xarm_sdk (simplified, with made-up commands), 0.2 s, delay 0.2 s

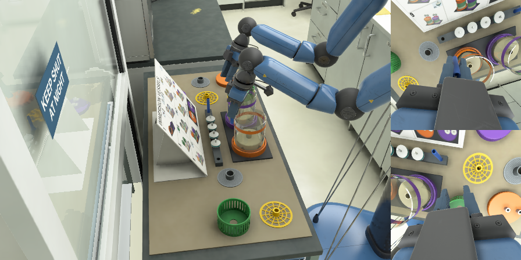R 569 -399 149, 39 12 -91, 33 -94 2, 32. L 601 -65 215, 21 -12 -97, -50 -87 0, 15. Base. Camera 796 976 1026, -5 -77 -64, -99 10 -5
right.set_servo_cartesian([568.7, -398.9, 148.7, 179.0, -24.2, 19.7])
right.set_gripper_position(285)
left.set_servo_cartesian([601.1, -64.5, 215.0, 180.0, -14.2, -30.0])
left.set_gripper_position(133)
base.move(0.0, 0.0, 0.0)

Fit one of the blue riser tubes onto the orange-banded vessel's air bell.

right.set_servo_cartesian([568.6, -398.9, 148.8, 179.0, -24.3, 19.7])
left.set_servo_cartesian([531.3, -102.0, 212.6, 180.1, -14.0, -34.3])
left.set_gripper_position(4)
base.move(0.1, -0.1, 0.0)
